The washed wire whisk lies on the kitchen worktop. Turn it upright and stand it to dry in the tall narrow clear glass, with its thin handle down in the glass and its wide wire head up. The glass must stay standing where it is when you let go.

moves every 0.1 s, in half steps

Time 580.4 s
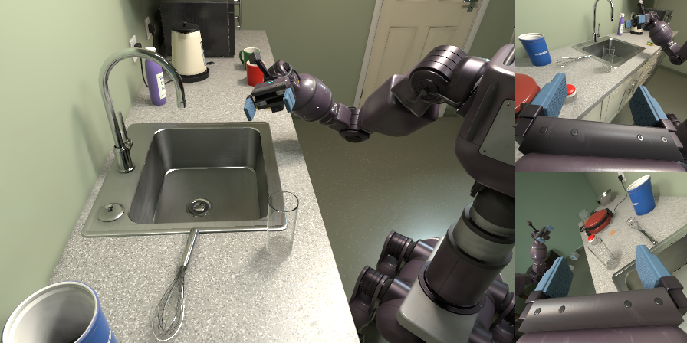C538 R507598437482507402409538519094e584643502 L582596299428507569569513571094e674645302

R500500500500500500461
R495498486504500499500
R489494464512500496500
R483490441522500492500
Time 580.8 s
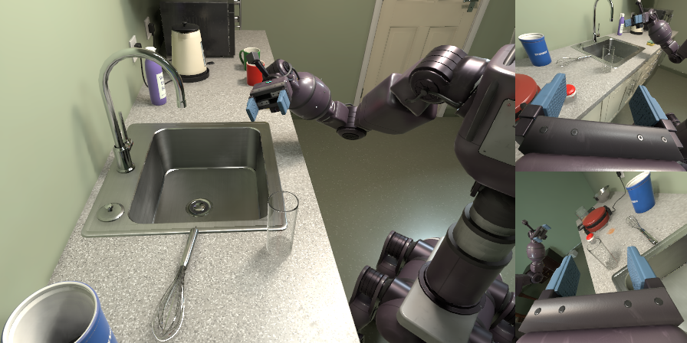C538 R506597432482513402410538521064e581641503 L582596299428507569569513571094e674645302

R482490428530498491500
R479492424537496494500
R475494422540494494500
R473496422539494493500
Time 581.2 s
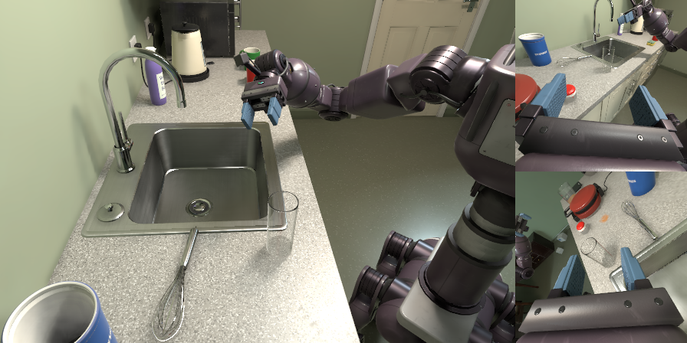C538 R502596418486535407411536527055e564627508 L582596299428507569569513571094e674645302

R470496421537494494500
R469500420538492495500
R466502419539490497500
R462506417539488497500e397398450
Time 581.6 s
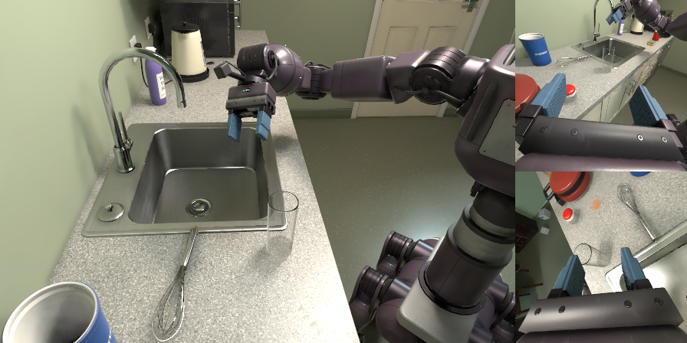C538 R495596399494562422410530531055e542607503 L582596299428507569569513571094e674645302

R459508416538488498500e403404433
R459512424533488499500
R463514436530490501500
R464516445526490502500
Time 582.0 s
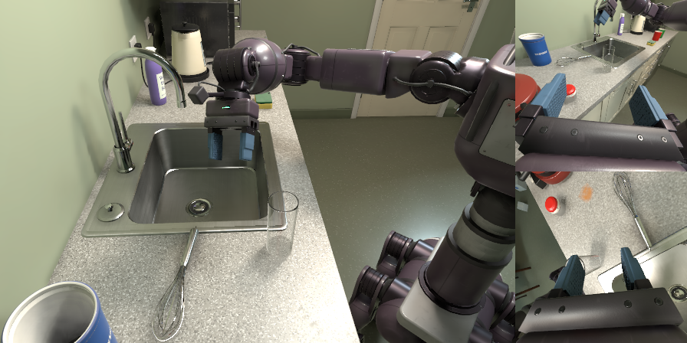C538 R488599384499579439407522529055e525589489 L582596299428507569569513571094e674645302

R462518446526488502500e449482419
R460524442527488503500e452520402
R458532439528486505500e456528394
R456542436531484506500e462512392
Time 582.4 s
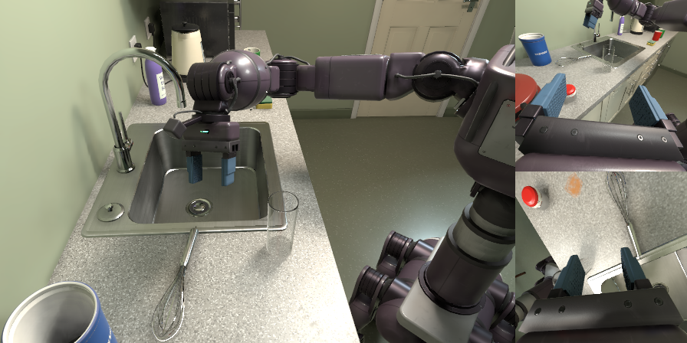C538 R480605372502589455404514523055e515590470 L582596299428507569569513571094e674646302

R452548438532484507500e467498392
R452556441533484509500
R455566449534484511500
R458572456534484511500
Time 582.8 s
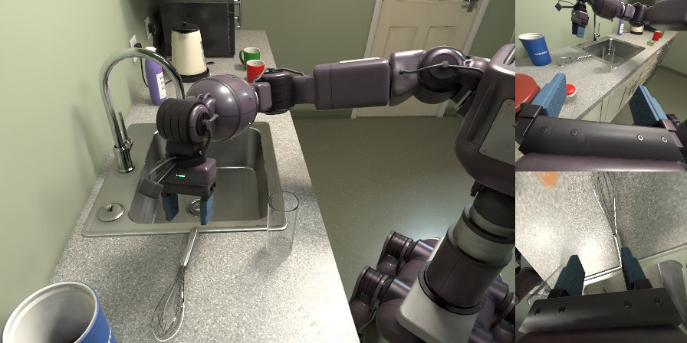C538 R471615361501597475401505515055e510590448 L582596299428507569569513571094e674645303

R463578465531484510500
R467588470524488510500
R472594473515494507500
R480584482506498505500
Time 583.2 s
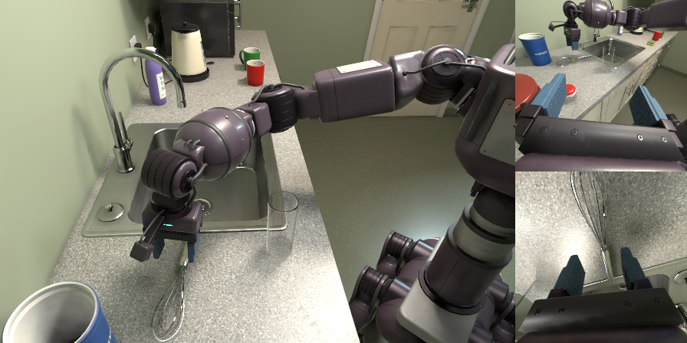C538 R464635353495600492400496506055e510594432 L582596299428507569569513571094e674645303

R490562490
R498532497
R500512500
hold
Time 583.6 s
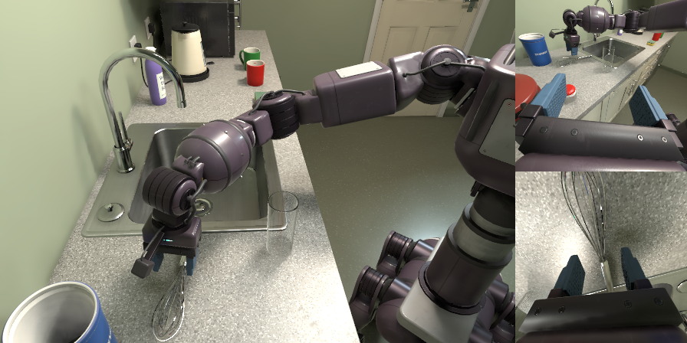C538 R463640352494600492400495506055e511597430 L582596299428507569569513571094e674645303

hold
R502520499497498499500
R503542498
R502560496
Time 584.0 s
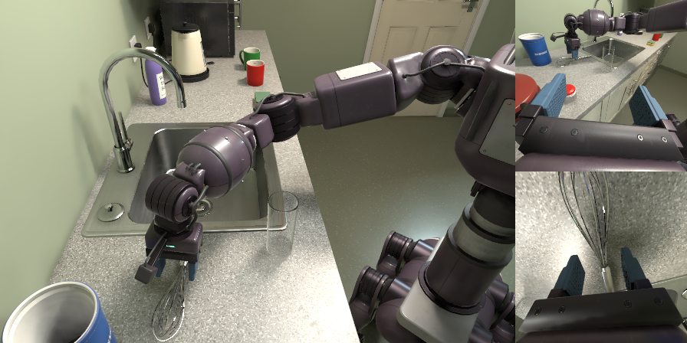C538 R464646352495599491400495505055e512599430 L582596299428507569569513571094e674645303

R498560494
R498552494
R498538497
R499520498
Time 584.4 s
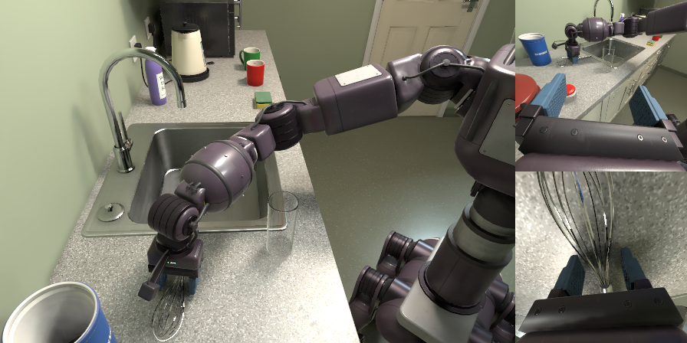C538 R463656351495599491400495505055e513603428 L582596299428507569569513571094e674645303

hold
L500500500
hold
R498500501500500500460
R498500501500500500460
R500498500500500500460
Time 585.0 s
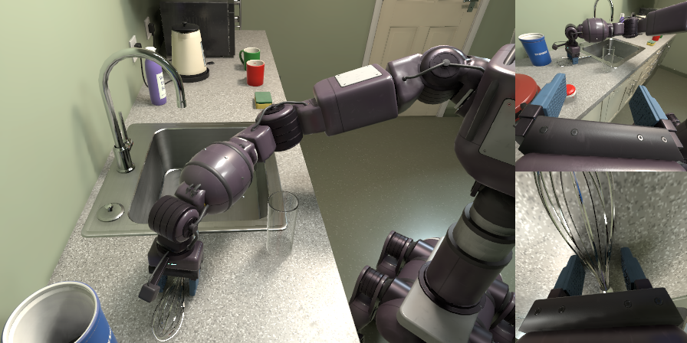C538 R463656351495599491400495505055e514603428 L582596299428507569569513571094e674645303

hold
R500500500500500500460
R500502500500500500462
R500500500
R500496500497498502500
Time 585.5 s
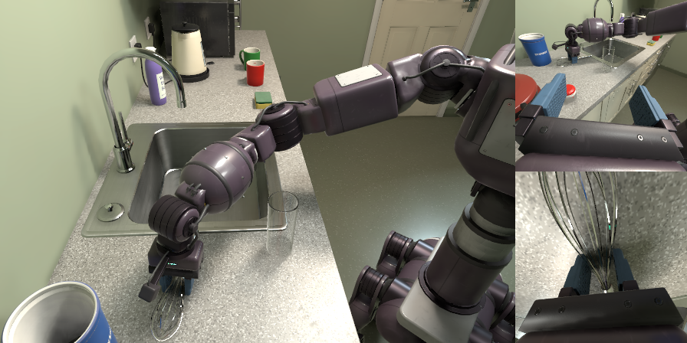C538 R463656351495599491400495505036e514603428 L582596299428507569569513571094e674645303

R499488498493498505500
R499474498485498506500
R499462496478498508500
R497450495471498510500e500502549
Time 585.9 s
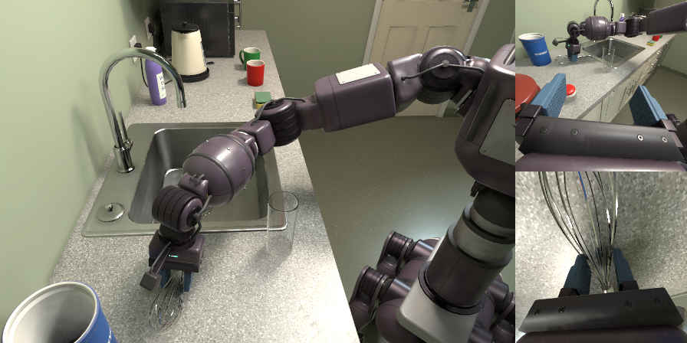C538 R463651350491598481400492505036e513603433 L582596299428507569569513571094e674645303

R496442491467496513500e501502550
R497434492466496514500e502498552
R502430492467494516500
R505428494466494514500
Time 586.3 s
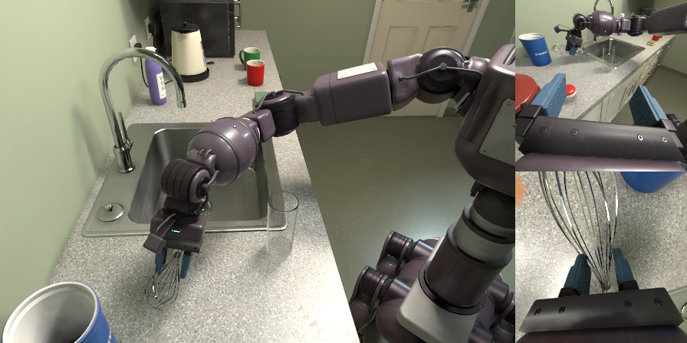C538 R463638349483589458401484505036e513602444 L582596299428507569569513571094e674645303

R510428498466492514500
R518424502466492514500
R526418506466492514500
R538414513464492511500
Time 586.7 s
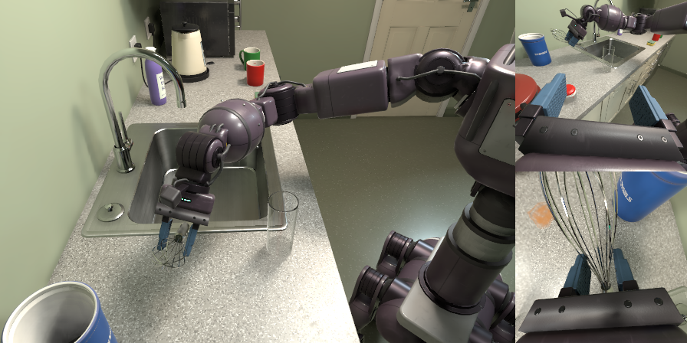C538 R467622349478574436403476505036e514601456 L582596299428507569569513571094e674645303

R546412517465492509500
R556414522466492507500e519498567
R561414526467492506500
R567418529468492503500
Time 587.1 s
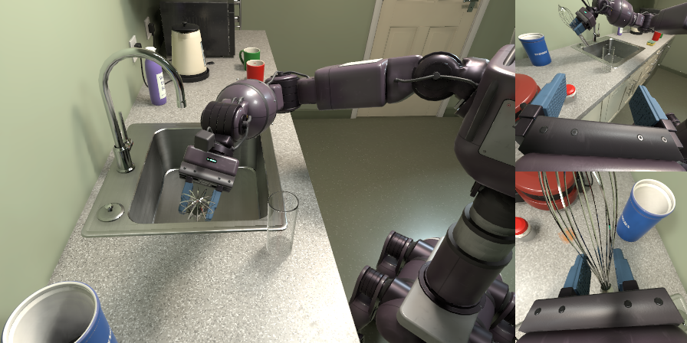C538 R477604354479555419404473507036e518600470 L582596299428507569569513571094e674646302

R566418532470492502500
R568422535472492498500
R568424535472494495500
R572430538473496492500
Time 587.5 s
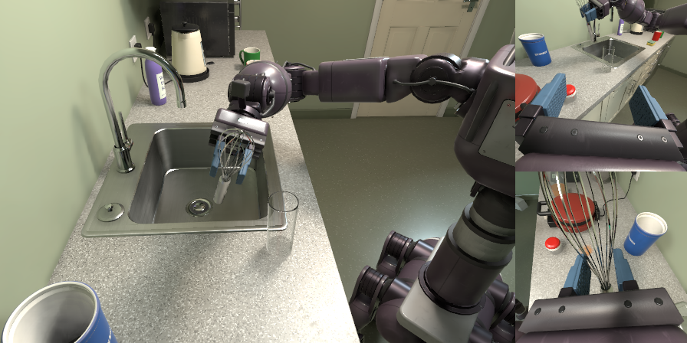C538 R491587362484536408403476508036e523598483 L582596299428507569569513571094e674646302

R576436543472496488500
R578442546471498486500e543540541
R577452544470500484500
R569466540467502484500
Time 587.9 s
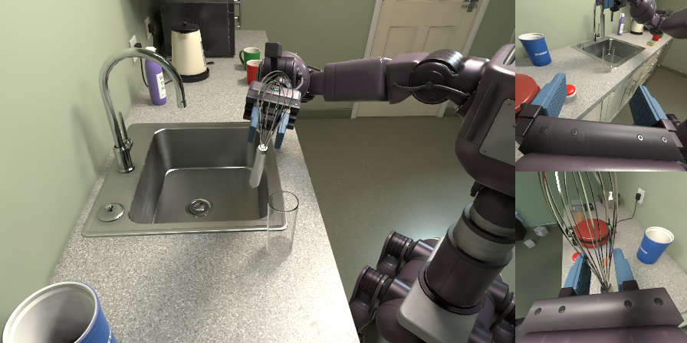C538 R505576370487521403402485510036e532605492 L582596299428507569569513571094e674645303

R554480533467502484500
R532490522472502488500
R517496510480502492500
R508498504489502495500
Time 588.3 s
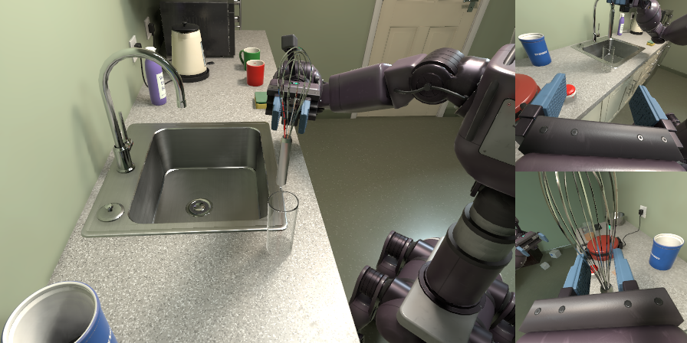C538 R515572377486500401401498514036e540617494 L582596299428507569569513571094e674645303

hold
hold
hold
hold
hold
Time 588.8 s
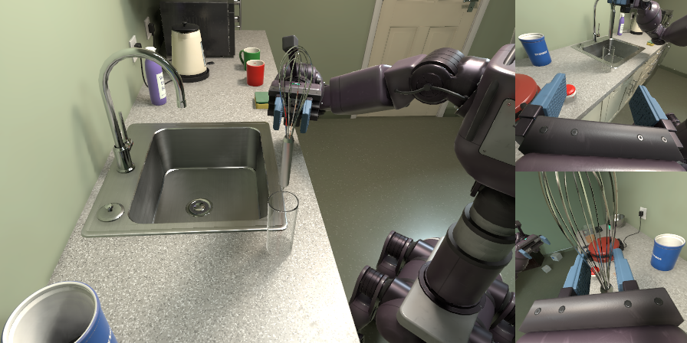C538 R516572377486499401401500514036e540618494 L582596299428507569569513571094e674645303

R502520499
R502542499
R502564499502500499500
R499576498503500498500
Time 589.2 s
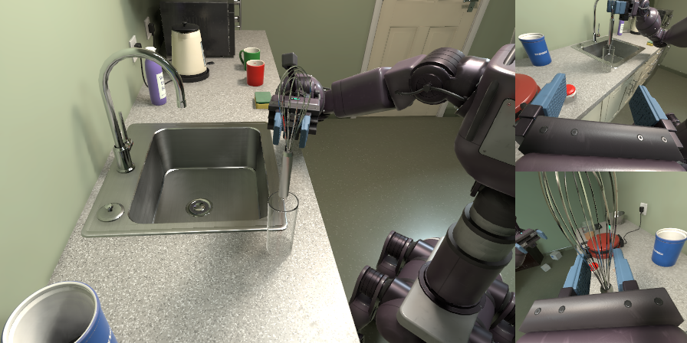C538 R516579377486500401401500514036e544622494 L582596299428507569569513571094e674645303

R498582497503500498500e534526513
R498582497503500498500
R499584498
R499582498
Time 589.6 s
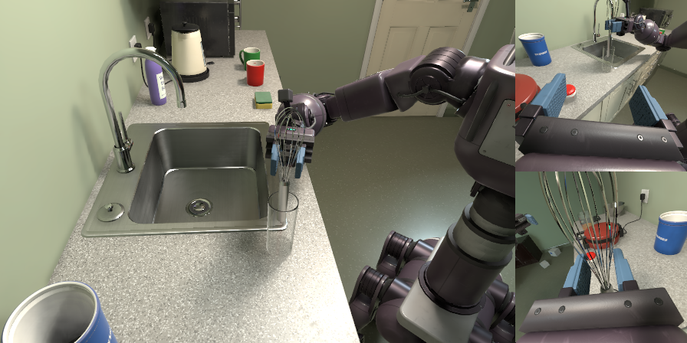C538 R515598376486502401401501514036e551628497 L582596299428507569569513571094e674645302

R498574501
R498564501
R501550502
R502534499
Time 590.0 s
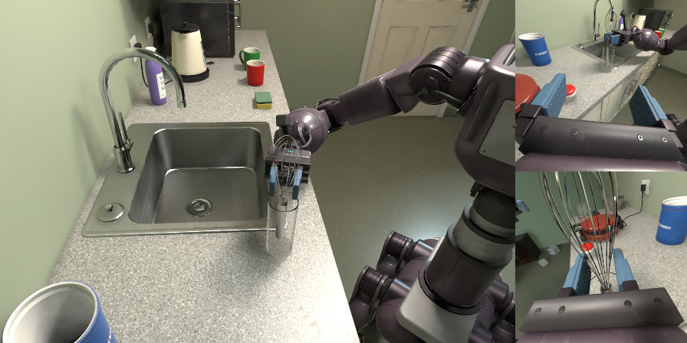C538 R515609376486501401401501514036e557633497 L582596299428507569569513571094e674645302

R500516500
hold
hold
hold
R500502500
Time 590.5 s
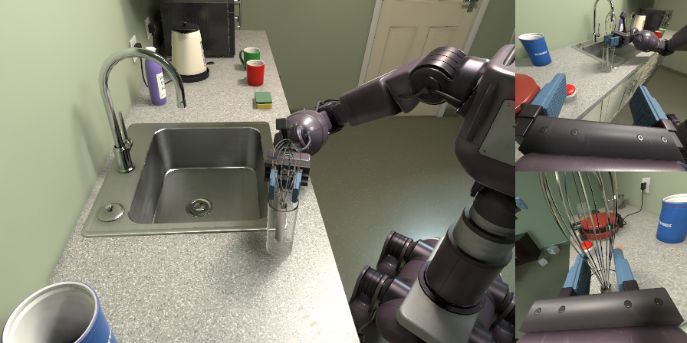C538 R515612376486502401401501514036e558634497 L582596299428507569569513571094e674645302

R500506500
R500510500
R500512500
R500512500
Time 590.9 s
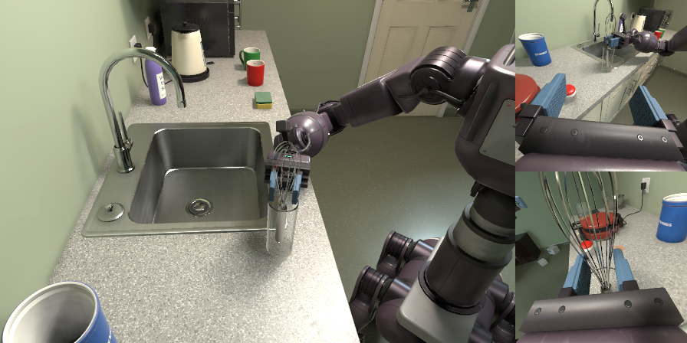C538 R516613376486501401401501514036e559635497 L582596299428507569569513571094e674645302

R500500500
hold
hold
hold
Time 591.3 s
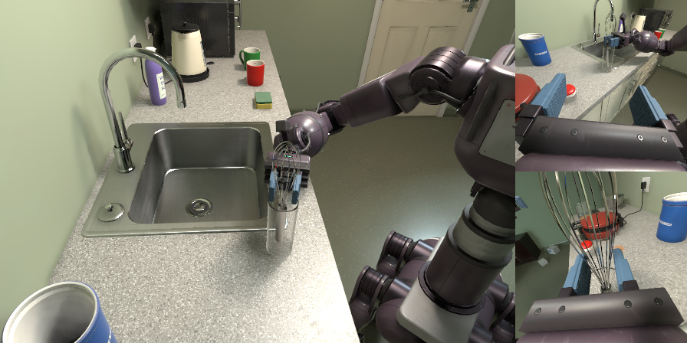C538 R516613376486502401401501514036e559635497 L582596299428507569569513571094e674646302

hold
hold
R500500500500500500540
hold
hold
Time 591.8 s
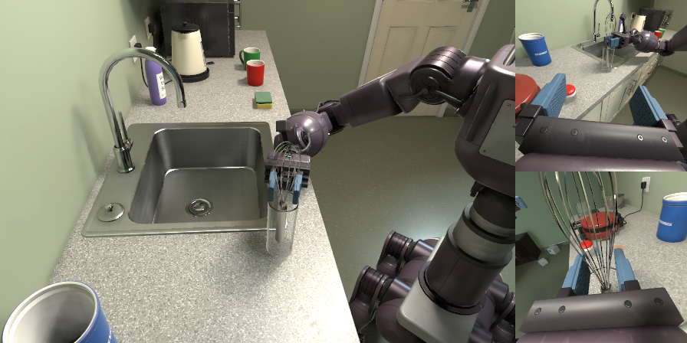C538 R516613376486502401401501514038e559635497 L582596299428507569569513571094e674645302

hold
hold
hold
hold
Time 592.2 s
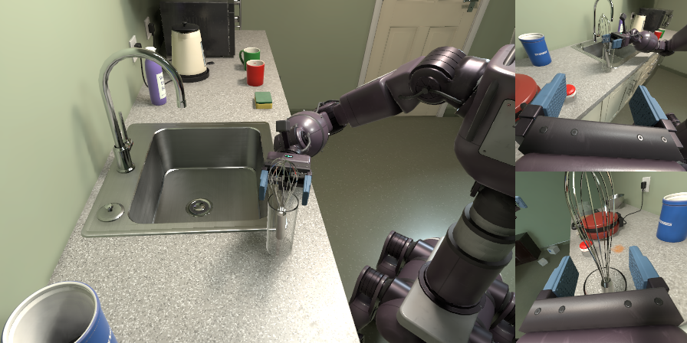C538 R516613376486502401401501514076e559635497 L582596299428507569569513571094e674645302

hold
R500500507
R503500522
R507498541
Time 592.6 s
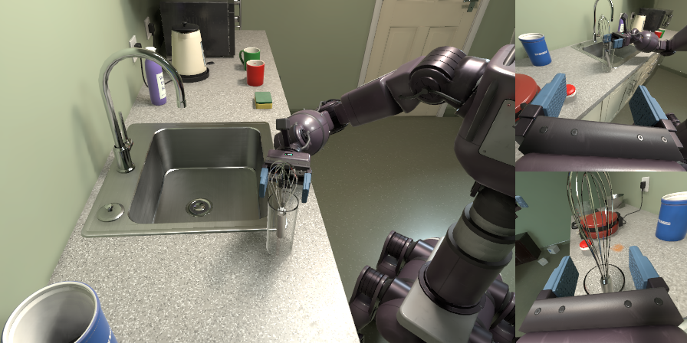C538 R516613379486502401401501514076e561634498 L582596299428507569569513571094e674645302

R512494560
R513488571
R512484574
R511480565
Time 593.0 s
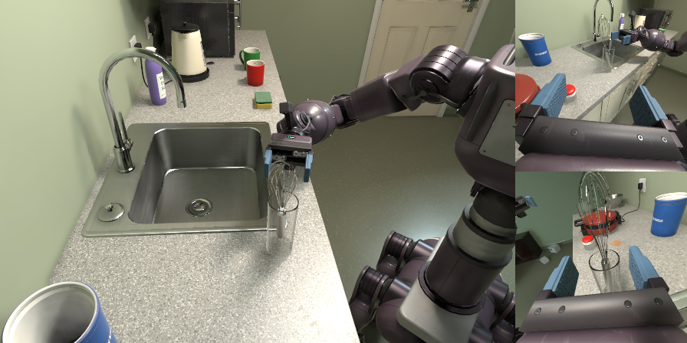C538 R518610394485502401401501515076e571634506 L582596299428507569569513571094e674645302

R508482550
R506486533
hold
hold
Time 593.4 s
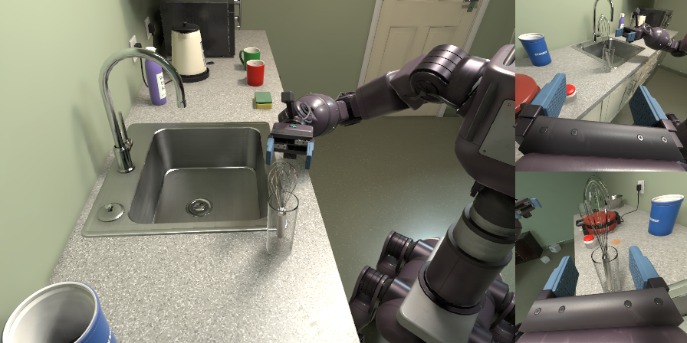C538 R519608400486502401401501514076e577633510 L582596299428507569569513571094e674645302

R500500500
hold
hold
hold
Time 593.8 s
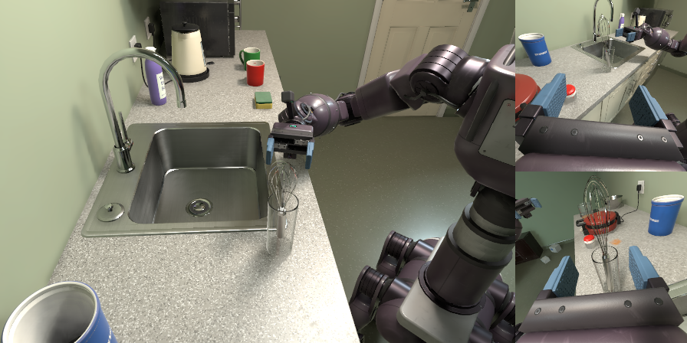C538 R519608400486502401401501514076e577633510 L582596299428507569569513571094e674645302

hold
hold
hold
hold
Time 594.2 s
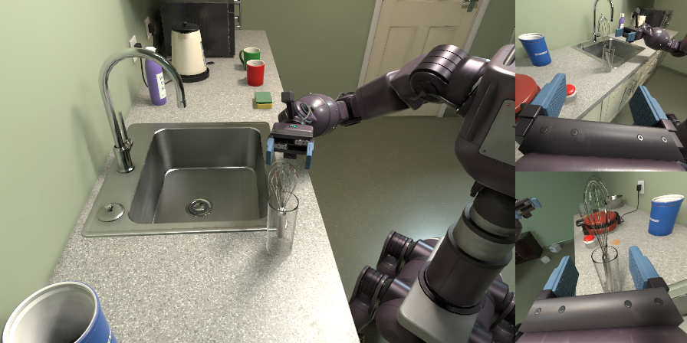C538 R519608400486502401401501514076e577633510 L582596299428507569569513571094e674645302

hold
hold
hold
hold
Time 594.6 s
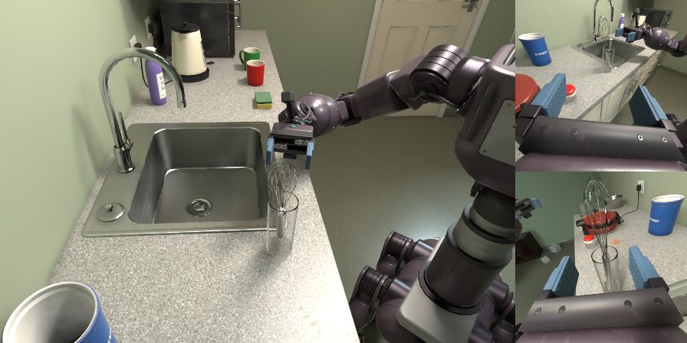C538 R519608400486502401401501514076e577633510 L582596299428507569569513571094e674645302

done
